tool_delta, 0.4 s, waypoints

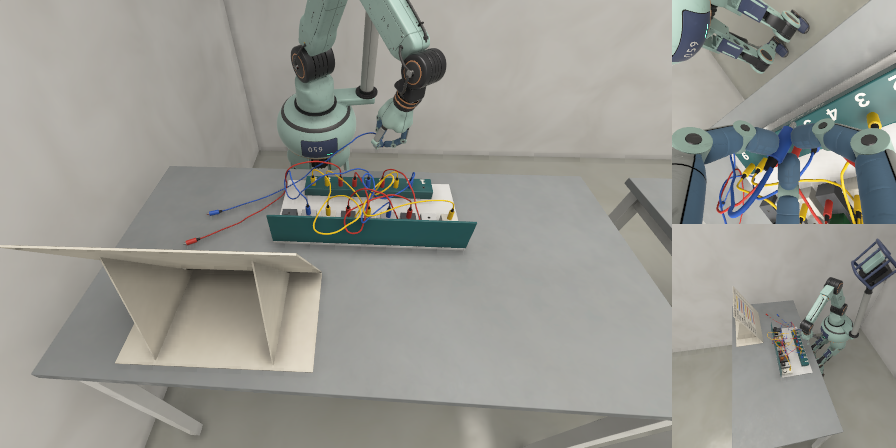R 120 530 793, -27 93 27, 26 34 -90, 12, tips 0 -13 133, 13 8 139, -10 10 133. Base. Camera 688, -2 74 67, 100 2 0

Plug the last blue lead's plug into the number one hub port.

R593596493486475502488t500505497i499500500m504493495 B500500500
